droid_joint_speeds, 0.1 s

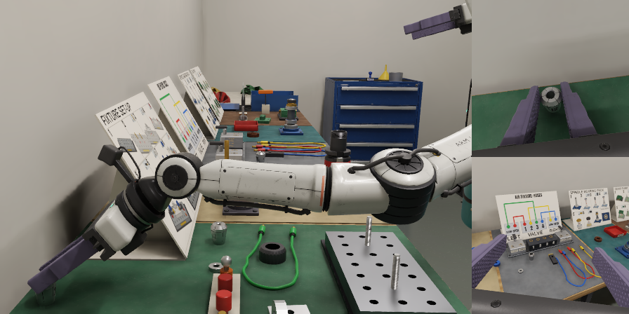R joints 87 110 -12 137 -75 78 46, 320 -356 422, 96 0 -29, -3 -100 -8, 128. L joints 62 57 -46 45 -123 41 11, 677 698 44, 71 35 -61, 44 -90 0, 32. Torso joints 291. Base. Camera 129 1167 380, 43 -87 -22, -89 -45 1

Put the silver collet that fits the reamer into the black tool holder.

[-0.01, 0.00, 0.01, 0.00, -0.01, 0.00, 0.01, 0.00, 0.26, 0.05, 0.01, 0.09, -0.04, 0.30, -0.03, 0.99, 0.001, 0.000, 0.000, 0.00]
